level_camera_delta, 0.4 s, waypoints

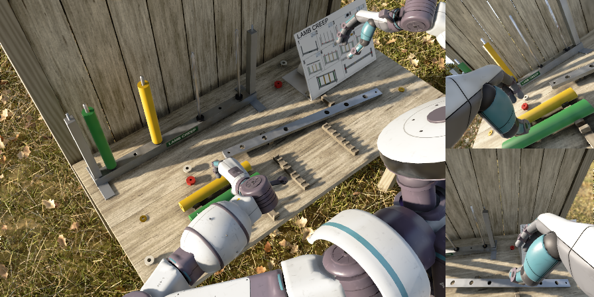R 376 892 1082, -46 89 -8, -18 0 98, 50, tips 22 23 153, 33 94 155, 9 93 155. L -22 1154 737, -19 95 24, 56 31 -77, 51, tips 22 -23 153, 33 -93 155, 9 -94 155. Base. Camera 1326, -3 80 60, 100 4 0

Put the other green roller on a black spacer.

R500500500500500500499t500500500i500500500m500501500 L498600508501500500501t500500500i500499500m500500500 B500500500
